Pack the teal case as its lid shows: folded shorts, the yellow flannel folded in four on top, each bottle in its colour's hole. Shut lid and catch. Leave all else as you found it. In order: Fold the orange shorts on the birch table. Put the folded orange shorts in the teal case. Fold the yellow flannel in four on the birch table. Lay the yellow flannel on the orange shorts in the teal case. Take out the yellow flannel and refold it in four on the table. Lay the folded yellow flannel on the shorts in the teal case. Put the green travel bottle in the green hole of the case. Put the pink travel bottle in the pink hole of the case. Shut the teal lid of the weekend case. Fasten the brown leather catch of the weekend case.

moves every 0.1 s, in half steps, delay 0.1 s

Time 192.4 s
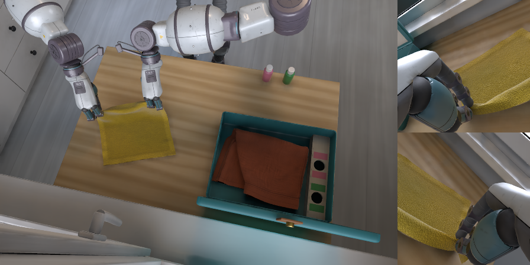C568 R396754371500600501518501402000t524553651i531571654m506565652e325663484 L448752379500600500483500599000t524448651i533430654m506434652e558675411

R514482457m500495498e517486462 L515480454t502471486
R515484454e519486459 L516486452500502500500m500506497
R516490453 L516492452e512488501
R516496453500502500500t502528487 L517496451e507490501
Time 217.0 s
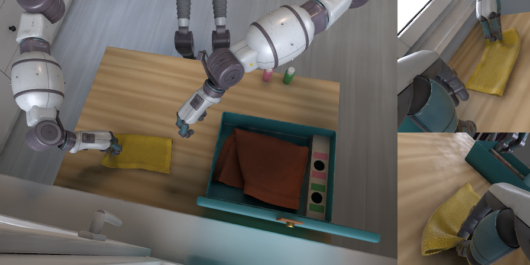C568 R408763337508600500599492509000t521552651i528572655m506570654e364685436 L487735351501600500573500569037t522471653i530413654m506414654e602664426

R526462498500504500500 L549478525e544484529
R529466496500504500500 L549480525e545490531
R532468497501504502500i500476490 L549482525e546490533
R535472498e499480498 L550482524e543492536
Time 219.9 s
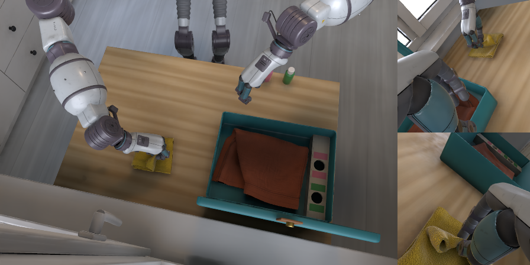C568 R449766334500600500600500494000t520552651i526572655m506570654e375683428 L533724374501600500573499569037t522471653i530413654m506414654e641659462

hold
hold
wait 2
Rt505527487
Rt504516493i503485494m500496497
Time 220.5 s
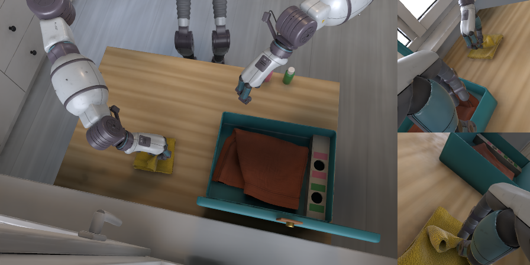C568 R451766334500600500600500494000t520552651i526572655m506570654e376683427 L533724374501600500573499569037t522471653i530413654m506414654e641659462

Rt502495500i503502499m500507500
Rt501480502i503513500m500515501
Rt500477503i501515500m500516501
Rt499478502i500514500
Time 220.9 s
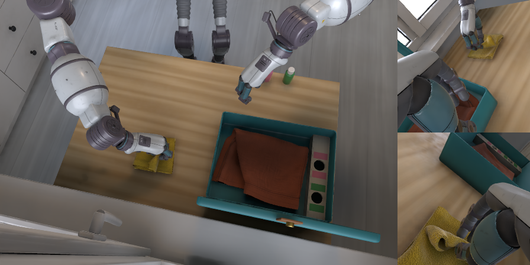C568 R451766334500600500600500494017t522542652i530578654m506580654e376683427 L533724374501600500573499569037t522471653i530413654m506414654e641659462

Rt499491501i500505500m500504500
Rt500499500
hold
Rm500499500
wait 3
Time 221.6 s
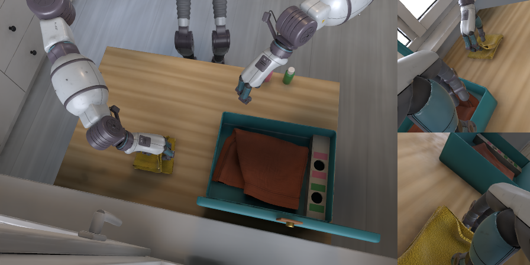C568 R451766334500600500600500494037t522529653i530587654m506587655e376683427 L533724374501600500573499569037t522471653i530413654m506414654e641659462

R503488501
R506474499
R506454499e495472498
R500446500e489466501
R480450506e478470509
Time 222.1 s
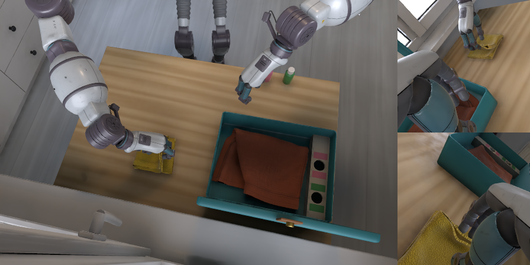C568 R452761333500600500600500494037t522529653i530587654m506586655e375680427 L533724374501600500573499569037t522471653i530413654m506414654e641659462

R461464511e470480516
R444478513
R441488512
R449494510
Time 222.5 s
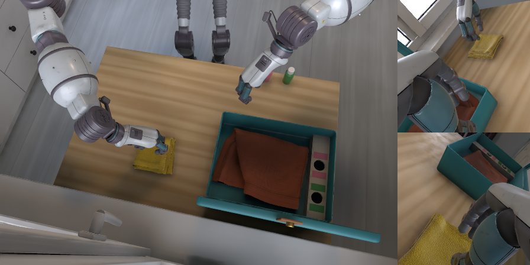C568 R445753335500600500600500494037t522529653i530587654m506586655e369675430 L533724374501600500573499569037t522471653i530413654m506414654e641659462

R465496507
R482500505
R494502501
hold
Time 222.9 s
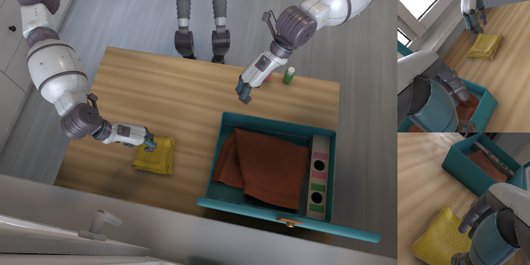C568 R437752337500600500600500494037t522529653i530587654m506586655e365676433 L533723374501600500573499569037t522471653i530413654m506414654e641659462

hold
R496508502501502497500
R492516502500502496500
R487528505500504491500e487516514
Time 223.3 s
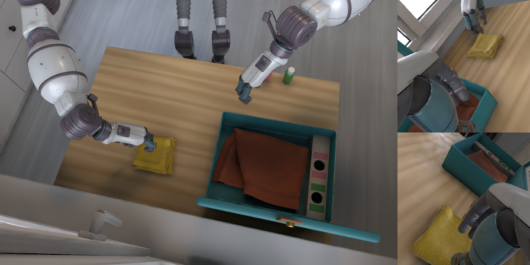C568 R437752337500600500600500494037t522529653i530587654m506586655e365676433 L533724374501600500573499569037t522471653i530413654m506414654e641659462

R484534504499504489500
R486540503498504487500
R490542503499502489500
R496544502501502493500
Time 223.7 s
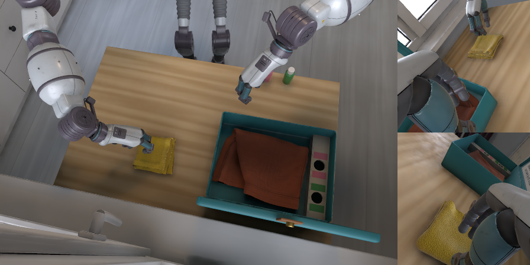C568 R435759337508600499599492491037t522529653i530587654m506586655e362681436 L533723374501600500573499569037t522471653i530413654m506414654e641659462

R500542500500502496500
R502534499
R498526501499500498500e503508501
R500512500
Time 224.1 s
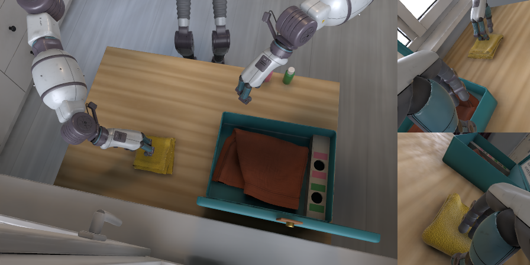C568 R434767338511599499599489490037t522529653i530587654m506586655e363687437 L533724374501600500573499569037t522471653i530413654m506414654e641659462

hold
L500500500
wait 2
R500502500
R500504500
R500506500
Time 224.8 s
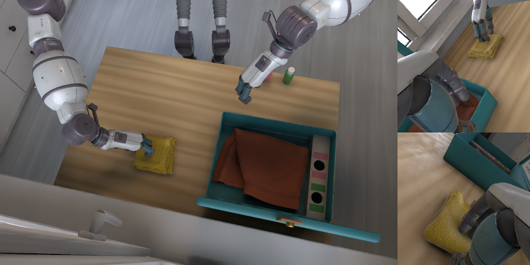C568 R434769338512599499599488490037t522529653i530587654m506586655e363687437 L533723374501600500573499569037t522471653i530413654m506414654e641659462

R500506500
hold
hold
R500504500m499501500
